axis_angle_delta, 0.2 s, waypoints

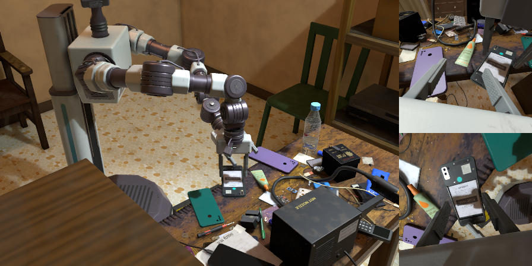R 578 -436 31, 1 -11 -99, -100 -4 0, 68. L 619 -349 39, 57 -71 -41, -82 -51 -26, 80. Camera 564 -1512 874, -7 84 -53, 100 7 -3

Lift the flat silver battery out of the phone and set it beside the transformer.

right position: 0.0 0.0 -0.2
left position: 0.0 -0.1 0.0; rotation: -0.64 -0.14 0.75 0.3
